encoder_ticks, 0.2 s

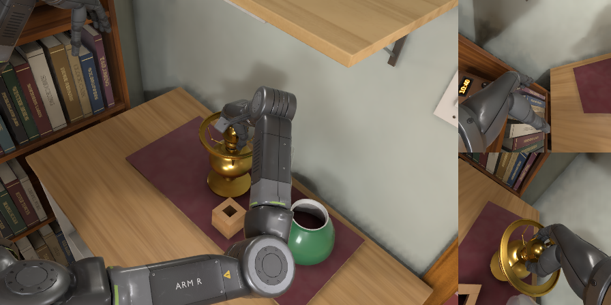R joints 70 47 -43 78 85 -75 -31, 603 -284 179, 8 4 -100, 64 77 8, 38, tips 15 20 124, 24 72 125, 6 72 125, -10 43 56, -22 42 50. L joints 86 5 -30 80 26 -115 32, 599 83 351, 0 0 -100, -100 0 0, 96, tips 15 12 123, 21 -106 124, 4 -106 125, -13 -107 122, -28 -104 102. Torso joints 229. Base. Camera -61 -502 850, 66 22 -72, 38 -92 5
2847,2587,1558,2937,3018,1200,1697,38,15,20,124,24,72,125,6,72,125,-10,43,56,-22,42,50,3029,2103,1704,2957,2346,737,2412,96,15,12,123,21,-106,124,4,-106,125,-13,-107,122,-28,-104,102,229,0,0,2048

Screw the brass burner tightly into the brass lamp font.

2808,2598,1572,2950,3028,1238,1681,23,17,50,116,22,55,121,6,56,119,-10,42,56,-21,42,50,3028,2104,1704,2957,2346,737,2412,96,15,12,123,21,-106,124,4,-106,125,-13,-107,122,-28,-104,102,229,0,0,2048
